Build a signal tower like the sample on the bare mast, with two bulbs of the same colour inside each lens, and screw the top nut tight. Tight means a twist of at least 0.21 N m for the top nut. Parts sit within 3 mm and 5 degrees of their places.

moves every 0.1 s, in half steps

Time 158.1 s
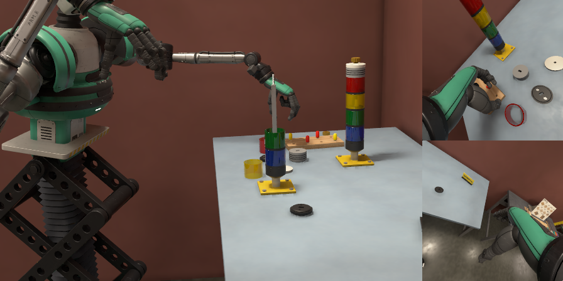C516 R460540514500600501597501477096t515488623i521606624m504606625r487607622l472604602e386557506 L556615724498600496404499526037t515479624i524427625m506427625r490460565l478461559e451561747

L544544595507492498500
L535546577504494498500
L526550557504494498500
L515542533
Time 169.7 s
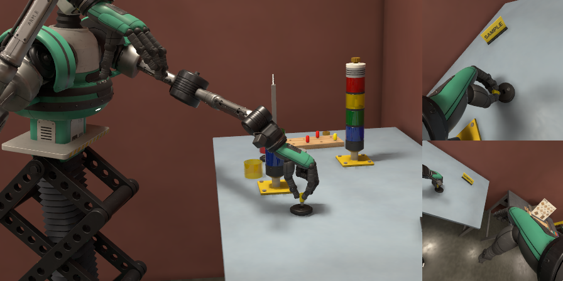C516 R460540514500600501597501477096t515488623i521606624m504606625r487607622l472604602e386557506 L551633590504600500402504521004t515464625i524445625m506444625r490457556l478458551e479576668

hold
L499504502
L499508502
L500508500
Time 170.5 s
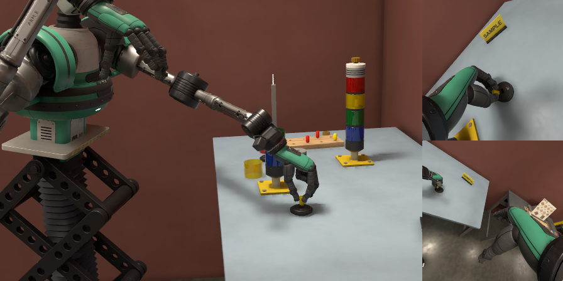C516 R460540514500600501597501477096t515488623i521606624m504606625r487607622l472604602e386557506 L551635590504600500402504521004t515464625i524445625m506444625r490457556l478458551e478576667

Lt502492497m500505497
hold
Lt501496499i499502500m500502499
L500498500500498500500t499500500i500500501m500500501
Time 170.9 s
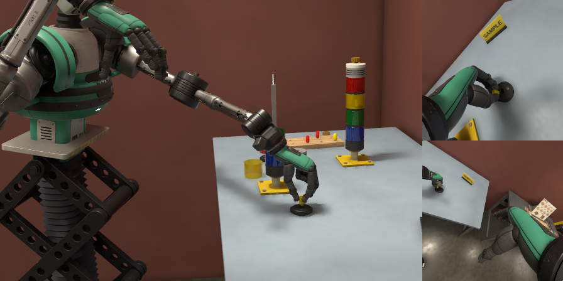C516 R460540514500600501597501477096t515488623i521606624m504606625r487607622l472604602e386557506 L551635590504600500402504521005t515465624i524444625m506444625r490457556l478458551e478576667

Lt499501501i500499500m500499501
L500498500500500500500t499501500i500499499m500498500
Lt500502500i500498499m500497500
Lt500502500i500497500m500497500
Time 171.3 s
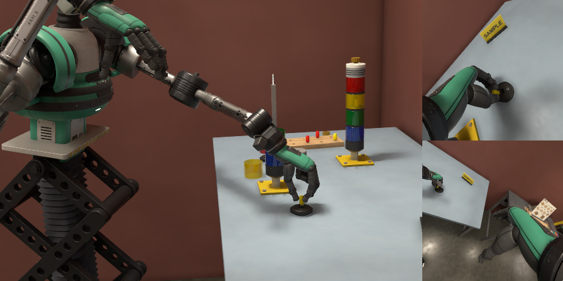C516 R460540514500600501597501477096t515488623i521606624m504606625r487607622l472604602e386557506 L551635590504600500402504521010t515467625i524442625m506441626r490457556l478458551e478576667

Lt500508499i500491500m500491499r500501502l501502502
Lt500512499i500486500m500487499r500502506l501502503
L500494500t500513499i500485500m500485499r500501505l501502506
L500480500m500490500r500501503l500501505
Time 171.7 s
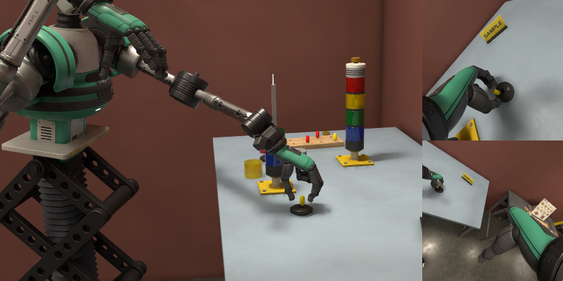C516 R460540514500600501597501477096t515488623i521606624m504606625r487607622l472604602e386557506 L551635590504600500402504521036t514479624i524428625m506427625r490459561l479461555e478576667

L502452504r500500502l500501503
L506420512r500500502l500500502
L513404528500496500500r500500502l500500502
L522404546500494503500r500500502e524464540
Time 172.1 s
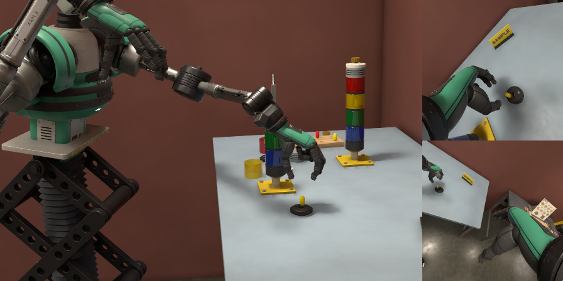C516 R460540514500600501597501477096t515488623i521606624m504606625r487607622l472604602e386557506 L552619594504600500402504519042t514481624i524425625m506425625r490459563l478461559e481573672

L529410560500492503500r500500502e522462543
L531410564500490503500r500500502e519464541
L531410564500490500500e515466538
L531412564502490501500r500501501e514464534
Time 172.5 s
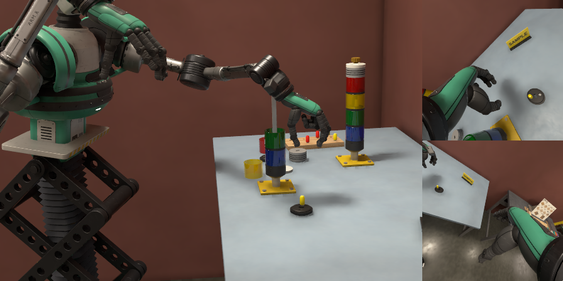C516 R460540514500600501597501477096t515488623i521606624m504606625r487607622l472604602e386557506 L559601607504600500401503513042t514482624i524425625m506425625r490459565l478461559e485566680

L532410565502490501500
L531412564500490503500
L531412564499490502500
L531412564499490502500
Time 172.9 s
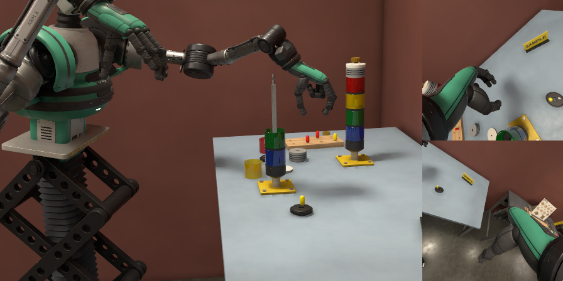C516 R460540514500600501597501477096t515488623i521606624m504606625r487607622l472604602e386557506 L565583620502600500400502506042t514482624i524425625m506425625r490460566l478461559e487558686

L531412564502490501500
L531412564502490501500
L532412562500490500500
L531414561500490500500
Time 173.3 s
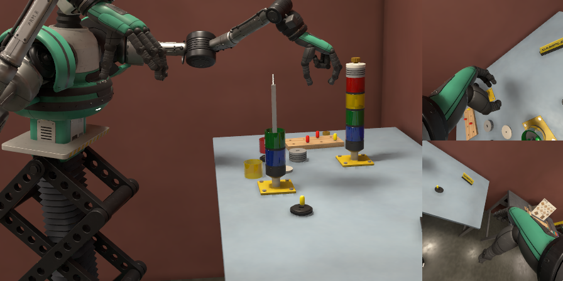C516 R460540514500600501597501477096t515488623i521606624m504606625r487607622l472604602e386557506 L571565632502600500400502499042t514482624i524425625m506425625r490460566l478461559e489549689

L527422555500492500500e503446505
L521434548502494501500
L517450537500494500500
L511464524500496500500
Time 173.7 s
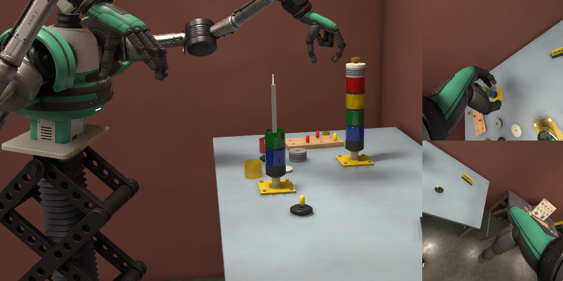C516 R460540514500600501597501477096t515488623i521606624m504606625r487607622l472604602e386557506 L575553641501600500400501494042t514482624i524425625m506425625r490460566l478461559e489540689

L509478515
L504490508
hold
hold
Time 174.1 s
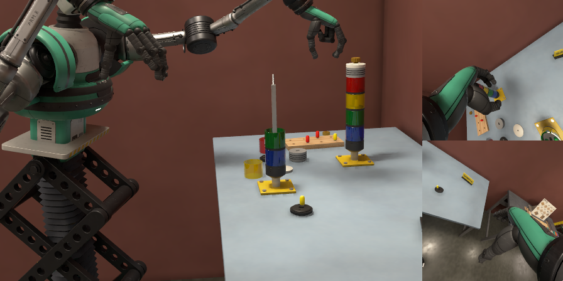C516 R460540514500600501597501477096t515488623i521606624m504606625r487607622l472604602e386557506 L576551643501600500400501494042t514482624i524425625m506425625r490460566l478461559e489538689

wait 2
B501507500
B503519500
B505534500
B506546500
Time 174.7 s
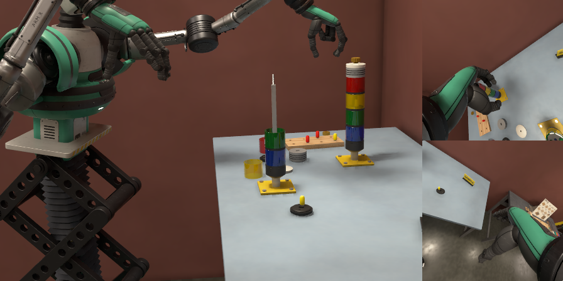C516 R462540519500600502597501477096t515488623i521606624m504606625r487607622l472604602e389557512 L578551648501600501400501494042t514482624i524425625m506425625r490460566l478461559e492538695

B507556500
B509562500
B509564500
B509563499
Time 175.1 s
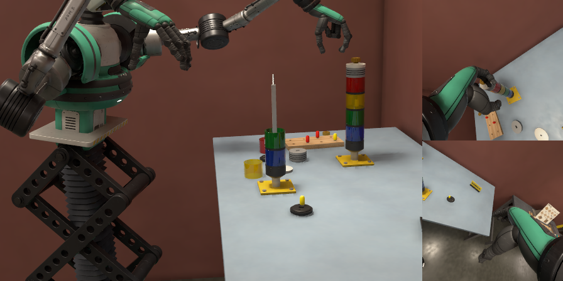C516 R472540544500600501597501477096t515488623i521606624m504606625r487607622l472604602e398557535 L587551672501600500400501494042t514482624i524425625m506425625r490460566l478461559e500538718

B508559499
B507552500
B505541501
B504528500
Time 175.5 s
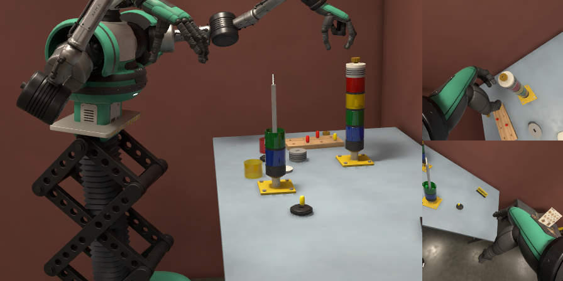C516 R480539565499600501597501477096t515488623i521606624m504606625r487607622l472604602e405557555 L595551693501600500400501494042t514482624i524425625m506425625r490460566l478461559e508538738

hold
hold
hold
hold
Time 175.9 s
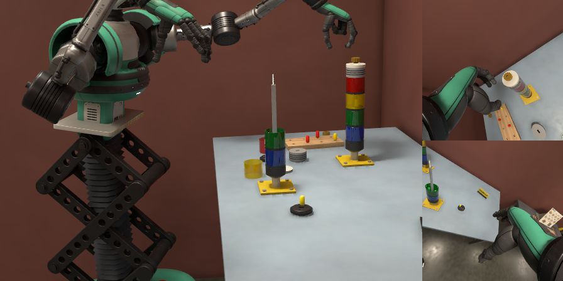C516 R480540566500600501597501476096t515488623i521606624m504606625r487607622l472604602e406557558 L596551694501600500400501494042t514482624i524425625m506425625r490460566l478461559e509538741

hold
hold
hold
hold
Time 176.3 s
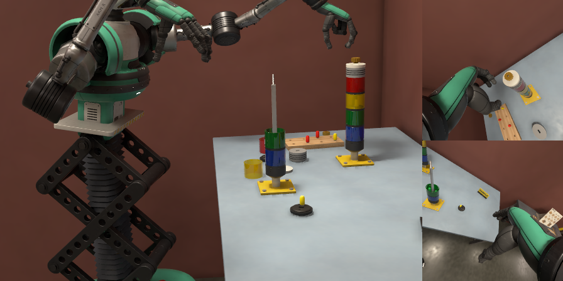C516 R481540567500600501597501477096t515488623i521606624m504606625r487607622l472604602e406557558 L596551695501600500400501494042t514482624i524425625m506425625r490460566l478461559e509538741

hold
hold
hold
L503504518
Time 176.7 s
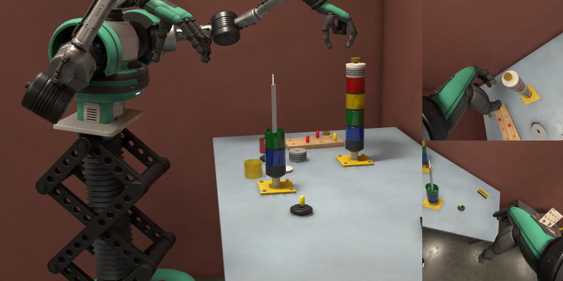C516 R480540566500600501597501476096t515488623i521606624m504606625r487607622l472604602e406557558 L596551694501600500400501494042t514482624i524425625m506425625r490460566l478461559e509538740

L504510537
L508524563500498500500
L511540581
L512562587500496500500
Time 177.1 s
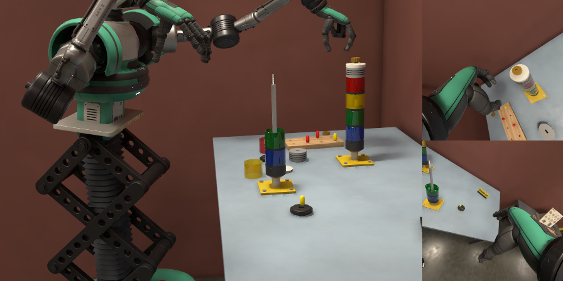C516 R480540566500600501597501477096t515488623i521606624m504606625r487607622l472604602e406557558 L598556705501600500400501493042t514482624i524425625m506425625r490460566l478461559e508543748

L508576579499496502500
L508588563
L507596549500498500500
L504604539500496500500e484542536
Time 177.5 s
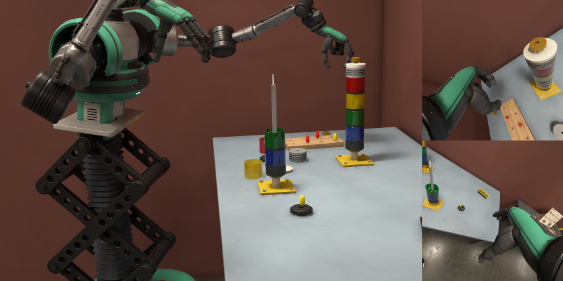C516 R480540566500600501597501477096t515488623i521606624m504606625r487607622l472604602e406557558 L600573719501600500400501491042t514482624i524425625m506425625r490460566l478461559e505552759

L504606534
L503606531500498500500
L503606531500498500500
L503606531500496500500
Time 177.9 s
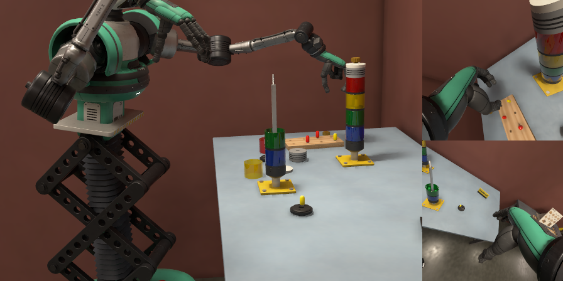C516 R480540566500600501597501477096t515488623i521606624m504606625r487607622l472604602e406557558 L601595726500600500401500489042t514482624i524425625m506425625r490460566l478461559e502561764

L505606532
L505606529500498500500
L503602528500498500500
L501590521
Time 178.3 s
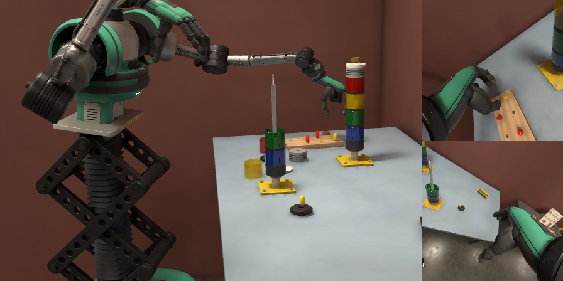C516 R481540566500600501597501476096t515488623i521606624m504606625r487607622l472604602e406557558 L602616732500600500401500488042t514482624i524425625m506425625r490460566l478461559e499568764

L501572514e495516493
L501550506
L500530503
L497516500
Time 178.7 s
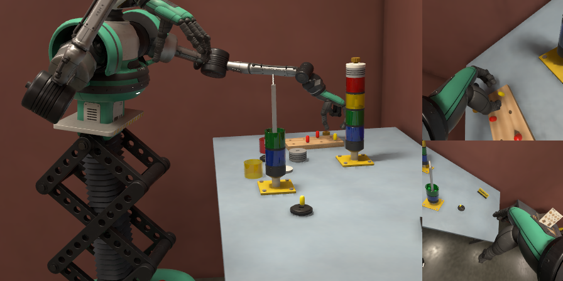C516 R481540566500600501597501476096t515488623i521606624m504606625r487607622l472604602e406557558 L602628734500600500401500487042t514482624i524425625m506425625r490460566l478461559e499571762

L500504500
hold
hold
hold
L501506498500498500500t501496500i500504500m500504500
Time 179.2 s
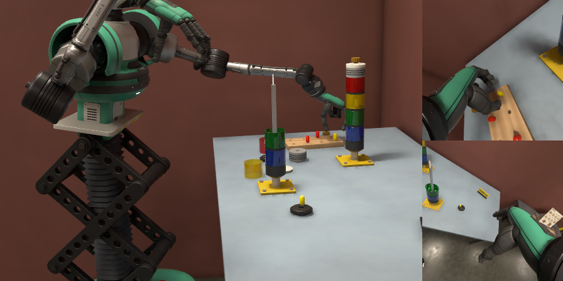C516 R480540566500600501597501477096t515488623i521606624m504606625r487607622l472604602e406557558 L602629734500600500401500487042t514481624i524425625m506425625r490460566l478461559e498571762

L503516497
L500522497i500504500m500504500
L498524499t500497500i500504500m500504500
L500520500t500497500i500504500m500504500
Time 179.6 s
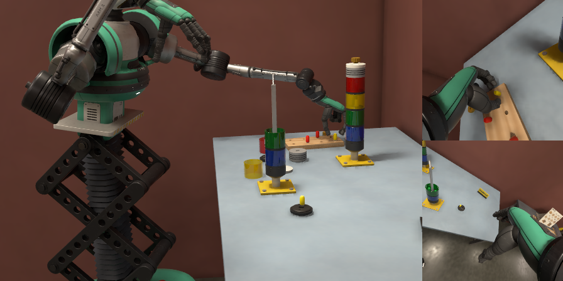C516 R481540566500600501597501476096t515488623i521606624m504606625r487607622l472604602e406557558 L602633733500600500401500486032t515477624i524430625m506430625r490460566l478461559e499572760

L500516500i500504500m500504500
Lt500497500i500504500m500504500
Lt500497500i500504500m500504500
Lt500497500i500504500m500504500
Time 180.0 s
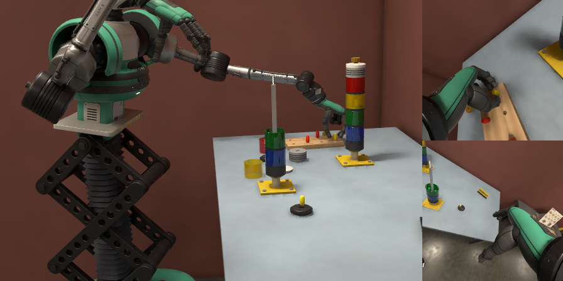C516 R481540566500600501597501476096t515488623i521606624m504606625r487607622l472604602e406557558 L602635733500600500401500486024t515474624i524435625m506435625r490460566l478461559e499573759

Lt500497500i500504500m500504500
Lt500497500i500504500m500504500
Lt500497500i500504500m500504500
Lt500496500i500504500m500504500
